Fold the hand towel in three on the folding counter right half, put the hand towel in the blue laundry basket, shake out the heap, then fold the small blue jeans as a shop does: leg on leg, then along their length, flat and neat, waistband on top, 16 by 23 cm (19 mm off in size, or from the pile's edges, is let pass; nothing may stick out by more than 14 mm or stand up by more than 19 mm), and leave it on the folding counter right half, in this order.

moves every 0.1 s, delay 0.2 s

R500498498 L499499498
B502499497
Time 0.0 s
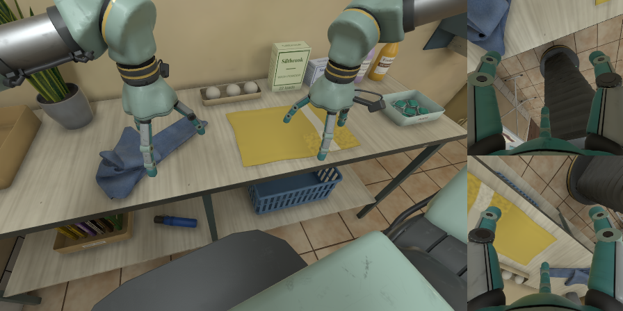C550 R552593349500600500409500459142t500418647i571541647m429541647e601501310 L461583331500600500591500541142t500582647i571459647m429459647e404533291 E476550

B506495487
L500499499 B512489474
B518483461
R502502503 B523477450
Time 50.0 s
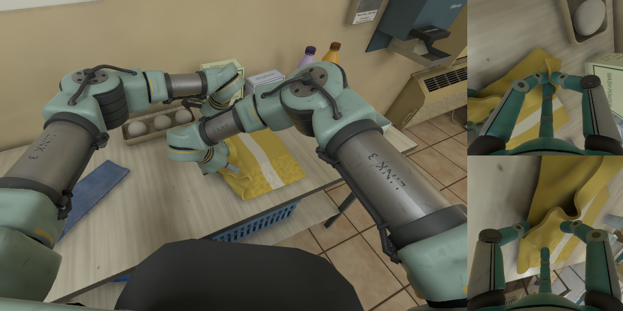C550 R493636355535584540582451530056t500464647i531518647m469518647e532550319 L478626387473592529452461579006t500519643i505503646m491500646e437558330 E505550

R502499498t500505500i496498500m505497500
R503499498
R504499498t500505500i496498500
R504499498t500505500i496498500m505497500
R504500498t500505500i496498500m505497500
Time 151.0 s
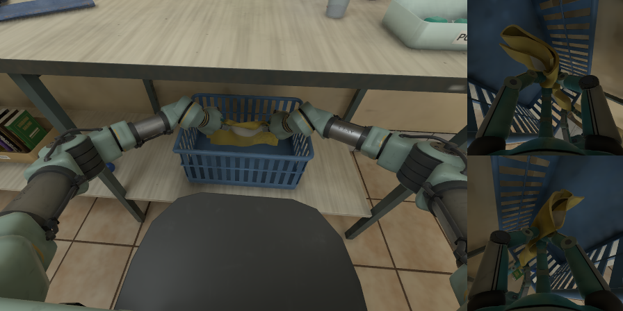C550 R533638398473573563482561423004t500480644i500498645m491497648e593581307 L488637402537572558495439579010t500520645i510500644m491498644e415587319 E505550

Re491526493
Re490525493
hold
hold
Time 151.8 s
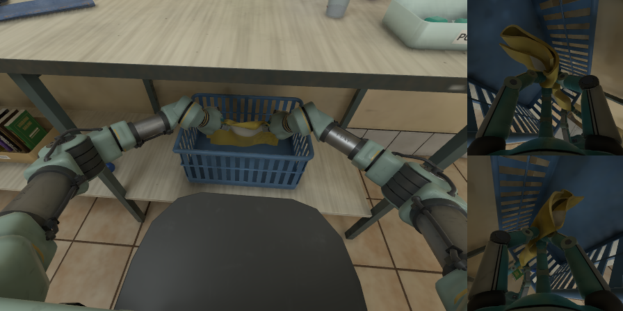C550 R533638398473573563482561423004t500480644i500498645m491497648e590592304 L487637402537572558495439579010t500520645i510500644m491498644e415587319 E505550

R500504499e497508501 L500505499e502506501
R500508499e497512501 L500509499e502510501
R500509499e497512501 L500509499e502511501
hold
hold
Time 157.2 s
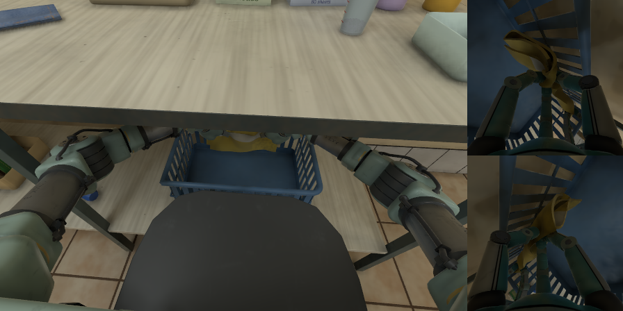C550 R532647398481578559486557419004t500481644i500498645m491497648e584593306 L486646401528578555498443582010t500520645i510499644m491498644e420588320 E505550

R500524497496501495500e482500507 L500524497497499506500
R500524497496501495500e482502505 L500525497497499506500i465515471
R499524497496501495500 L500524497497499505500
R499524497496501496500t500523487 L500524497497499505500
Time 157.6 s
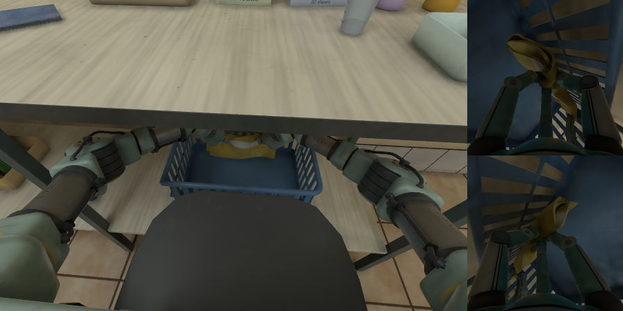C550 R532655397487583555489553416004t500481644i500498645m491497648e579593308 L486655401521583552501446584010t500520645i510499644m491498644e426590321 E505550

R500524497496501496500e478501505 L500524497497499505500
R500523497496501496500 L500523497497499505500
R500516498 L500516497
R500508498 L500508498499499502500
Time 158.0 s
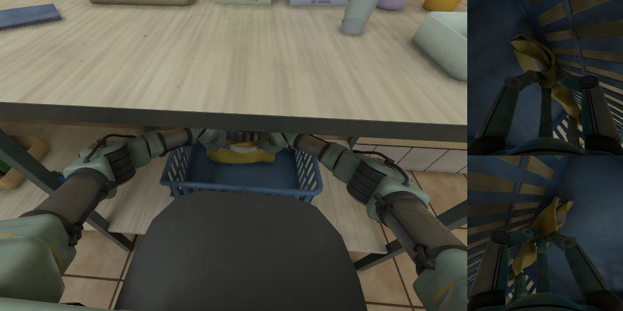C550 R532664396492586551490550414004t500481644i500498645m491497648e573594309 L486664400516586549504450586010t500519645i510499644m491498644e431592321 E505550

hold
L500499499
hold
hold
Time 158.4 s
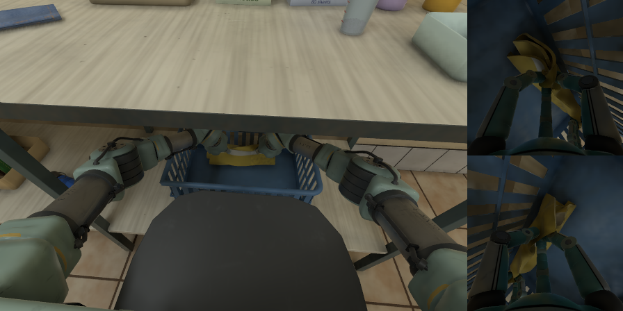C550 R532668396494587549491548413004t500481644i500498645m491497648e569594310 L486668400513587548504451587010t500519645i510499644m491498644e435594321 E505550

R500502495499500499500 L499502495498500501500
R499506491497500499500 L499506491497500501500
R499509487495500499500 L499509487495500502500
R499511486495500499500 L499511486495500502500
R499511486495500498500 L499511486495499502500
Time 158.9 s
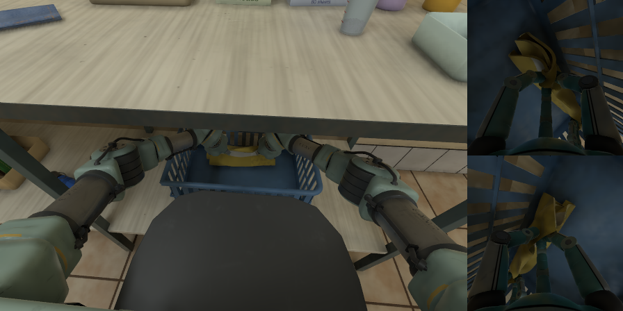C550 R531670395495588547491547412004t500481644i500498645m491497648e569594310 L485670398512588546505453588010t500519645i510499644m491498644e435594320 E505550

R499511486495500498500 L499511486495499502500
R499510486494500498500 L499511486495500502500
R500510485494500499500 L499510486495500502500
R499510485494500499500 L499510485494500502500
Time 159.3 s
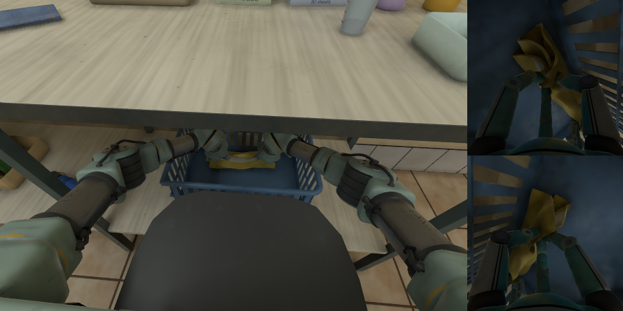C550 R531674390496591542492542410004t500481644i500498645m491497648e568596309 L485674394510591541505458591010t500519645i510498645m491497644e436595320 E505550

R499510485495500499500 L499510485494500502500
R499510485495501499500 L499510485494500502500
R499510485494500499500 L499510485495500502500
R498510485494500499500 L499510485495500502500
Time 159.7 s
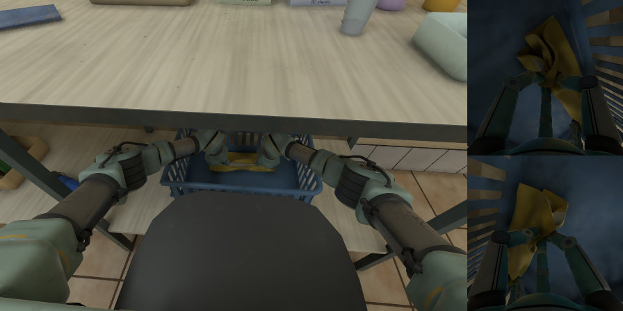C550 R531678386498593536492536407004t500481644i500498645m491497648e567597309 L485678389508593535506464593010t500519645i510498645m491497644e436596320 E505550

R499510486494500499500 L500510485495500502500
R499507489 L500507489
hold
hold
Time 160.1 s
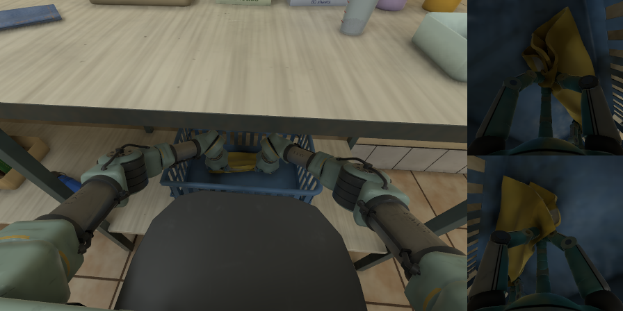C550 R531682381499595530492530405004t500481644i500498645m491497648e566598308 L484682385506595530507470595010t500519644i510498645m491497644e437597319 E505550

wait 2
R500502495498500500500 L499501496498500501500
R500505491497500499500 L499505492496500501500
R500508488495500499500 L499508488495499502500
R500508487495500499500 L499509487495499502500
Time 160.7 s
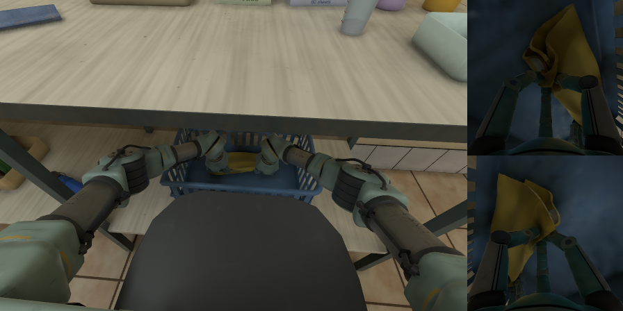C550 R530683380499596529492529405004t500481644i500498645m491497648e566598308 L484683384506596529507471595010t500519644i510498645m491497644e438598319 E505550

R500508487494500499500 L499509486494500502500
R499509487494500499500 L499509487494500502500
R499509487494500499500 L499509487494500502500
R499509487494500499500 L499510486494500502500m530516473
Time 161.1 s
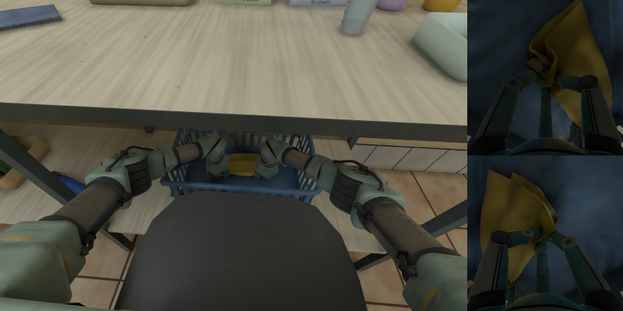C550 R530686377500597524492524403004t500481643i500498645m491497648e565599308 L484685380504597524507476597010t500519644i510498645m491497644e439599318 E505550

R499509487494500499500 L498511485494500502500
R499508487495500499500 L498511486494500501500
R500506490496500499500 L498509489i465518469
hold
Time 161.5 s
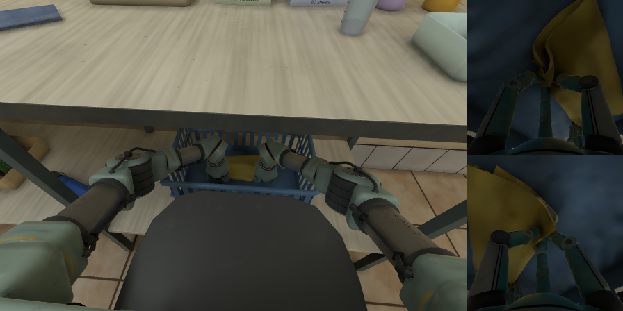C550 R530689373501598517493517402003t500481643i500499645m491497648e562600308 L484688377502598518508482598010t500518644i510496646m491495645e441599318 E505550

L498506494497499501500t500477487
hold
hold
hold
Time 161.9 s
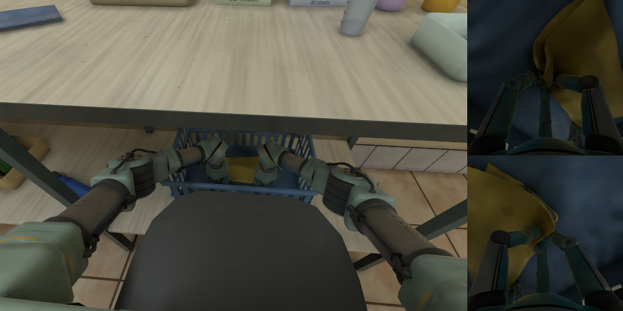C550 R530690371501599515493515401003t500481643i500499645m491497648e561601308 L484689375502599516508484598010t500517643i510495646m491495645e441600318 E505550

hold
Rt500519490i472485472m536484467 L498505495t500481490i469517474m527515477
R501501496498501501500t500506497i493497490m515496486 Lt500496497i488506490m508505491
Rt500489503i521513501m487512498 L498504494t500514503i514491500m484491501
R501501496t500483504i526516502m477517499 L498504494497500500500t500521504i523485501m476486502
R501500496498500500500t500481504i533520502m473520500 L498503495t500523504i526485500m473484502
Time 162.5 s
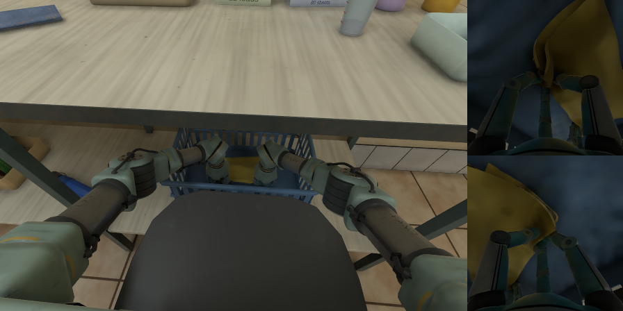C550 R530690371501599515493515401003t500481643i501499645m491498648e561601308 L484689375501599515508485599011t500518643i510495646m490495645e442600318 E505550

Rt500482503i522513502m483514502 L497501496t500522503i521489500m483490501
R501499497498500500500t500487501i510506500m494507500 L498502497498500501500t500518502i508496500m494496500
R500499497498500500500t500491501 L498501497t500513502i501500500
L498501497497500501500t500508502i497502501
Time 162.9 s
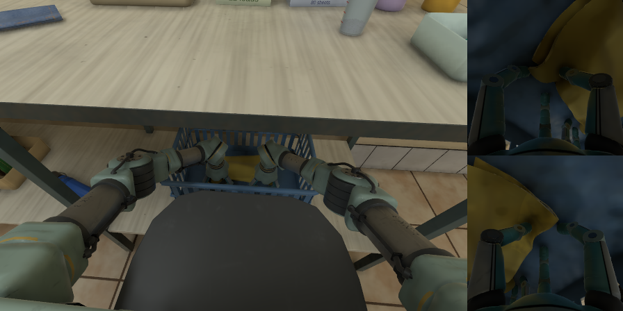C550 R530690370501599513492513401053t500465646i529517646m469516646e562601308 L484690374502599513508487599061t500537645i534480646m466480646e441600318 E505550

R500499497498500500500t500498501 L498500497t500504501m501501500
R501498497498500500500t500501500 L498500496497499500500t500501501
R501497496497500500500t500502500i499500500 L498500495496499500500t500499501
R501497495497500500500t500504500 L497499494t500497501
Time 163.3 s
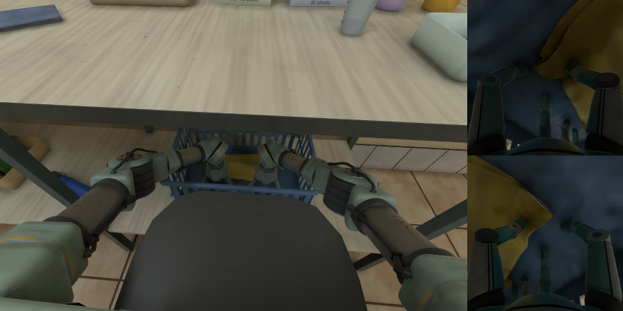C550 R530690369501599511492511401061t500457647i532518646m469518646e561600308 L483689373501599512508488599068t500547647i534480647m466480646e441600318 E505550

R500496494497500500500t500505500 L497499494495500501500t500495501
R500496493496500500500t500505499 L497499493t500493500
R500495494t500505499 L498498493495500501500t500491500
R501492496t500505499 L498494494497500500500t500491500
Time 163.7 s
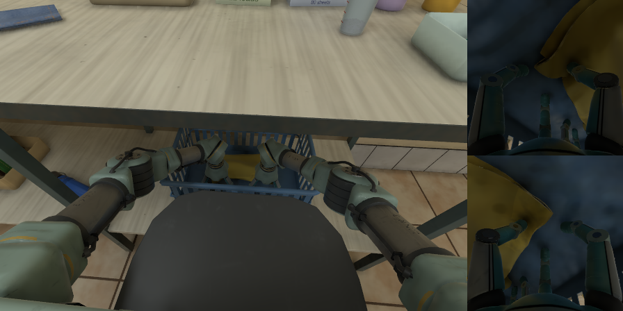C550 R530690368501600509493509401059t500459647i531518646m469518646e562600308 L483689372501600510508490599068t500547648i534481647m466480646e441599318 E505550

R500487498501500500500 L499489497499500500500t500492499
R500483500 L499485499501500500500t500493499
R500481501503500500500t500500501 L500482500502500500500
R500480501503500500500t500499500 L500480501503500500500
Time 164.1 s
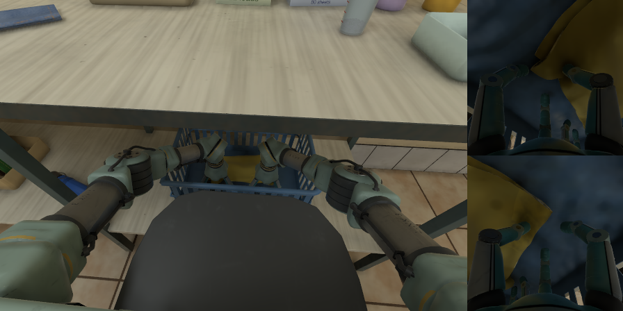C550 R530688366501600506493506400055t500465646i531518646m469518646e563599308 L483687370501600507508493599062t500540648i534481647m466480646e440598319 E505550

R500480501504500500500 L500479501503500500500t500502500
R500476504505500501500t500499500 L501476504505500499500t500503500
R500472507507500502500 L501472507507500497500t500503500
R500469509508500502500 L501470509508500496500
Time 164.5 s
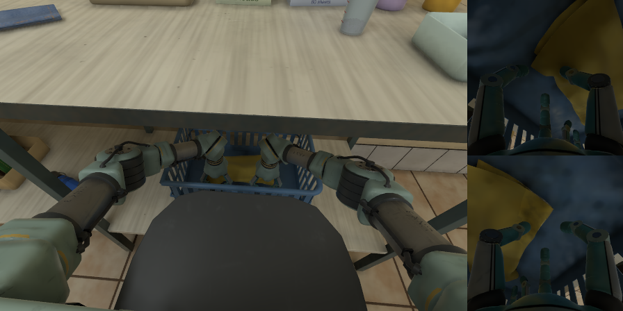C550 R530682367501600510493510401056t500465646i531518646m469518646e569596309 L483682371501600509508490599060t500536647i534481647m466480646e436595320 E505550

R500468510509500502500 L501468510509500496500
R500467510510500502500 L501467510509500496500
R501468510510500503500 L501467509509500496500
R500467510510500503500 L501467510509500496500
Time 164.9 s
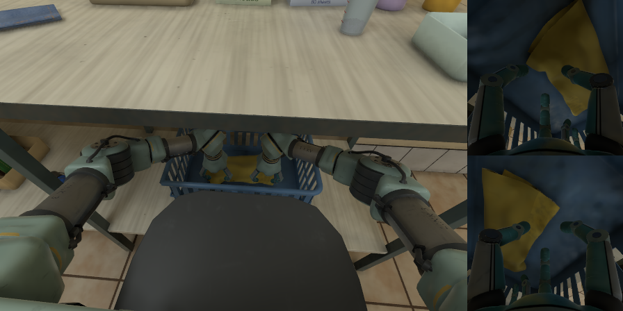C550 R530673370499598518492518402056t500464647i531518646m469518646e575592310 L483673373504598517507482598062t500539647i534481647m466480646e430592321 E505550

R500469509509500503500 L501469510509500497500
R500477506 L501477507
R500487503504500501500 L501487503504500499500
hold
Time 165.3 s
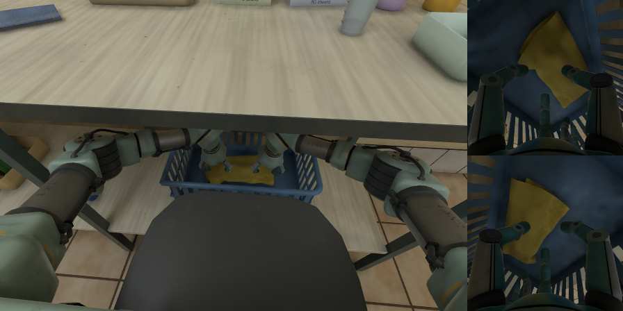C550 R530663374496596528492528404056t500464647i531518646m469518646e581589309 L484663377508596527507472596062t500539647i534481647m466480646e424588322 E505550

hold
hold
hold
R500499500 L500499500
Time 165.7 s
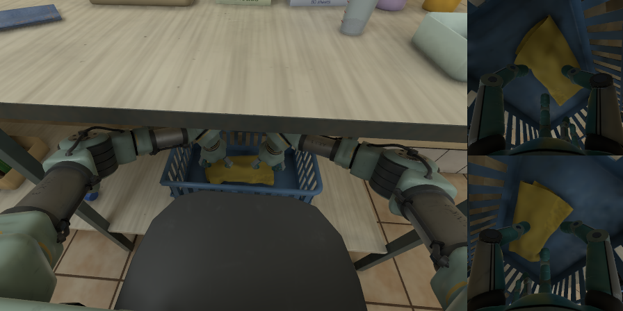C550 R530660375496595532491531405056t500464647i531518646m469518646e583587309 L484660378509595530506469595062t500539647i534481647m466480646e423586322 E505550

R501499502 L500499502 B498500500
R501498505 L500499505 B495500500
R501498508 L501498508 B492500500
R501497511 L501497511 B489500500
R501498514 L502498514 B487500500
R501498516 L501498516 B486500500
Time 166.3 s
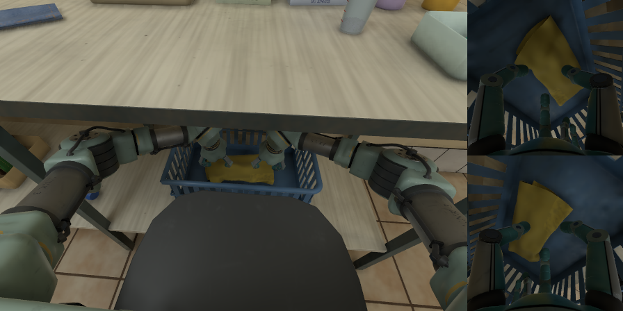C550 R530660376496595531491531405056t500464647i531518646m469518646e582587309 L484661379509595530506469595062t500539647i534481647m466480646e423586322 E505550

R501498518 L501498518 B485500500
R502499519 L502499519 B484500500
R502499518 L502498519 B484500500
R502499518 L502498518 B485500500
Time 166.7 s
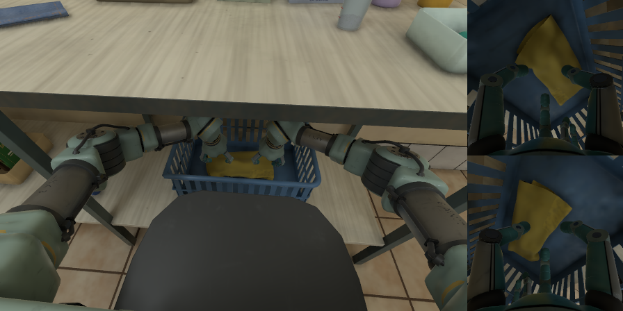C550 R531660381496595531491531405056t500464647i531518646m469518646e578587311 L484660384509595530506469595062t500539647i534481647m466480646e427586323 E505550

R502499517 L502498517 B486500500
R501498516 L501499516 B487500500
R501498514 L501498514 B489500500
R501498511 L501498511 B491500500
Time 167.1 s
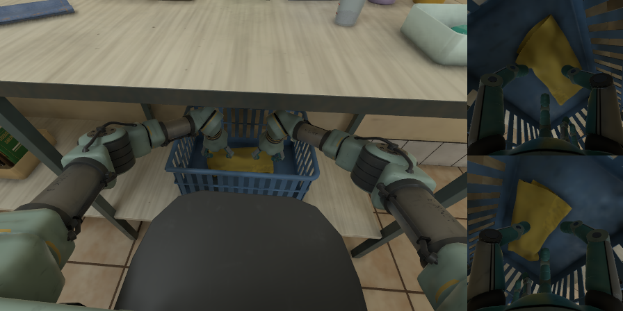C550 R531661387496595531492531405056t500464647i531518646m469518646e573586313 L485660391509595530506469595062t500539647i534481647m466480646e432586324 E505550

R501498508 L501498508 B494500500
R501498505 L500499505
hold
hold
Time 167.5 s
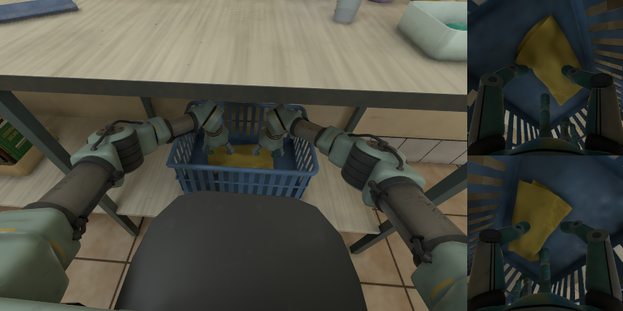C550 R532660391495595531491531405056t500464647i531518646m469518646e569586314 L485660395509595530506469595062t500539647i534481647m466480646e437585325 E505550

hold
hold
R500498498
L500498499
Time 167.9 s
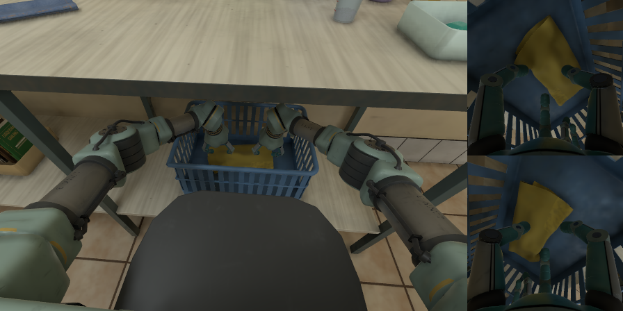C550 R532660392495595531491531405056t500464647i531518646m469518646e568586314 L485661396509595530506469595062t500539647i534481647m466480646e437585325 E505550

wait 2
R501490500504500503500 L500490500504500497500
R501481501508499505500 L499481501507501493500
R502473502512499508500 L499473502510501490500
R501470501513499509500 L499470501511501489500
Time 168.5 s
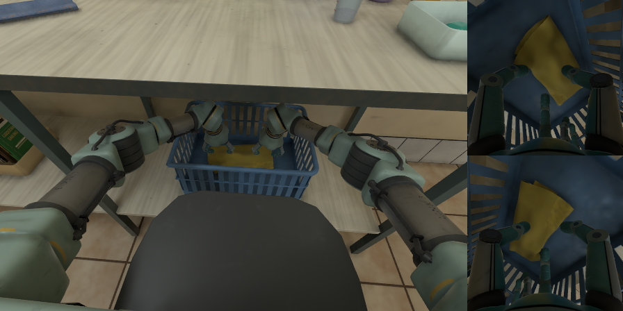C550 R532659392494594533491533406056t500464647i531518646m469518646e569586314 L486659396510594532506467594062t500539647i534481647m466480646e437585325 E505550

R501470501513499509500 L499470502512501489500
R501470502513499509500 L499470502512501489500
R501470502514498509500 L499470502512501489500
R501471502513498509500 L499471502512501489500
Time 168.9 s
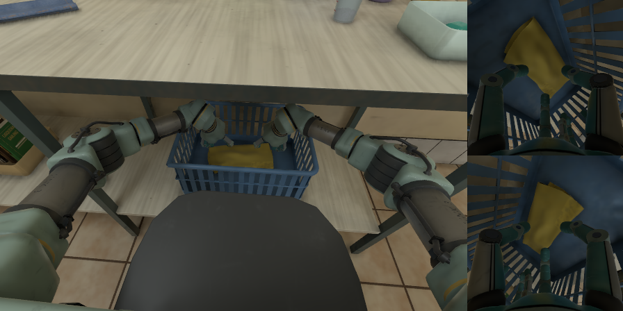C550 R532650393486588546489544411056t500464647i531518646m469518646e580585311 L485650397521588543502456590062t500539647i534481647m466480646e426585323 E505550

R501478501510499507500 L499478501509501492500
hold
hold
hold
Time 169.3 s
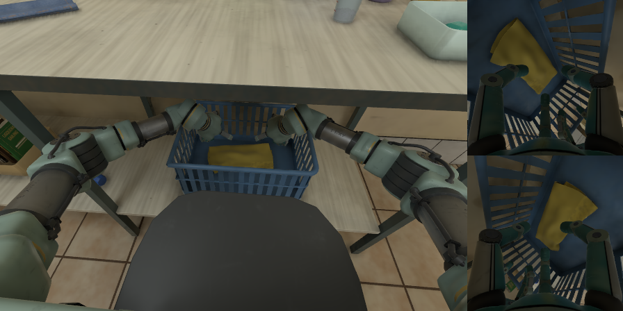C550 R532642395478579556486555417056t500464647i531518646m469518646e589586307 L485642398530579553498445584062t500539647i534481647m466480646e417586320 E505550

L500498499
hold
R500493498502499501500 L500492499502501498500
R500482497505499504500 L500481498504501495500
R501471496508499507500 L499471497507501492500
